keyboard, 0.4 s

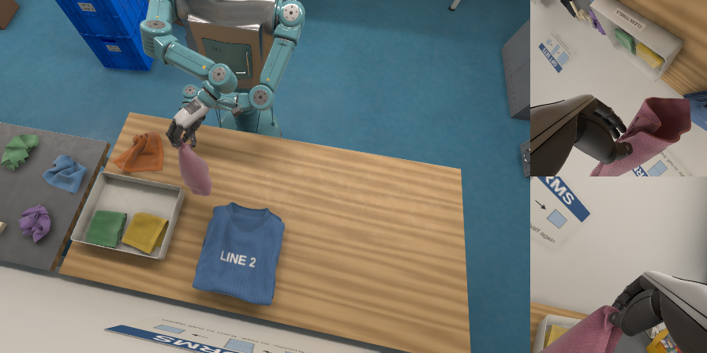R -258 760 416, -40 85 -35, -63 -53 -56, 2, tips 14 42 122, 19 59 125, 4 60 125. L -292 939 493, 50 -5 -87, 87 0 50, 18, tips 15 -30 124, 21 -63 125, 4 -63 125. Base. Camera 1982, -1 93 37, 100 1 0

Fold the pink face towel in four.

R> x2 L> a2 r5 w4 x1
